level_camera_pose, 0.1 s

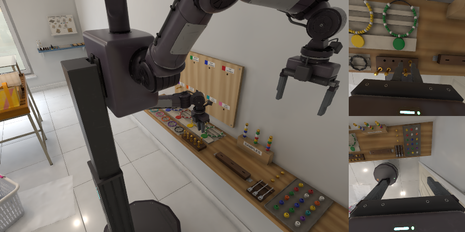R 354 271 517, 0 100 0, 57 0 -82, 110. L 147 689 988, 13 99 3, 55 -4 -83, 21. Base. Camera 793, -1 51 86, 100 2 0
R589568379500600500557500418110 L537672497513599503555496417021 B500500500

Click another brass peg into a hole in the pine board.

L537675493503600502557500418021
